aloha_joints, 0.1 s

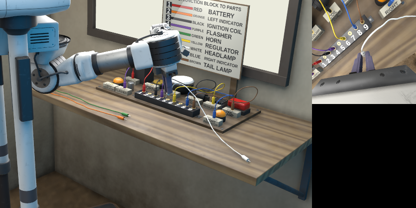R joints 45 107 -91 112 94 -80 74, 733 90 120, 21 -2 -98, -11 -99 0, 11. Torso joints 628. Base. Camera -218 -1372 727, 49 80 -36, 86 -51 5
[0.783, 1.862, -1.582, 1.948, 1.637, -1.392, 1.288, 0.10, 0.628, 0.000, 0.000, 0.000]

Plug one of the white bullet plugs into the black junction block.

[0.787, 1.870, -1.596, 1.984, 1.522, -1.306, 1.227, 0.00, 0.627, 0.000, 0.000, 0.000]
